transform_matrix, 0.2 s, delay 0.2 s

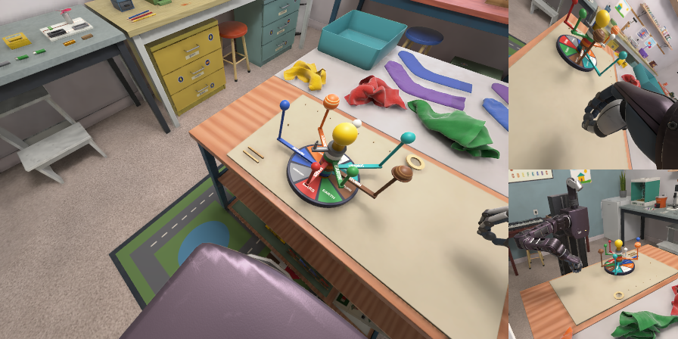R 457 -280 126, 0 -1 -100, 44 90 -1, 10, tips 13 26 104, 20 48 105, 5 49 105, -8 34 48, -18 34 44. Base. Camera 106 38 512, 43 32 -85, 59 -80 0
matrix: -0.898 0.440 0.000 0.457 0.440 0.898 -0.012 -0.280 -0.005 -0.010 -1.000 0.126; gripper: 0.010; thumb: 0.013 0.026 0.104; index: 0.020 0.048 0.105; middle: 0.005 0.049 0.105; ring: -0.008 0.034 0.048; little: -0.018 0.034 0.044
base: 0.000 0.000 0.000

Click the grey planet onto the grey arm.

matrix: -0.928 0.372 -0.002 0.430 0.372 0.928 -0.008 -0.193 -0.001 -0.008 -1.000 0.172; gripper: 0.000; thumb: 0.014 0.042 0.099; index: 0.019 0.041 0.102; middle: 0.005 0.040 0.101; ring: -0.009 0.035 0.047; little: -0.018 0.035 0.043
